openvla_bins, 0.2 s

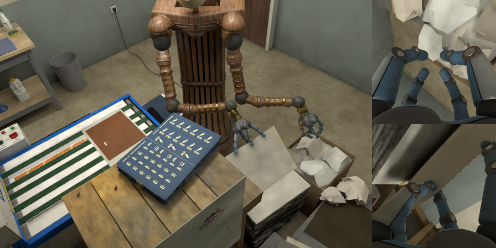R 433 130 1976, 48 88 2, 28 -13 -95, 0, tips 0 -10 182, 116 0 177, 0 8 183, -126 0 173. L 904 71 2067, 54 77 34, -84 51 18, 42, tips 0 31 179, 30 0 179, 0 -30 179, -32 0 179. Camera 2322, -10 -68 -73

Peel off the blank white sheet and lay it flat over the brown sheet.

127 102 102 125 130 126 0 128 128 128 128 128 128 128 128 128 129 128 128 128 128 128 128 128 128 55 128 128 128 128 128 128 128 128 128 128 128 128
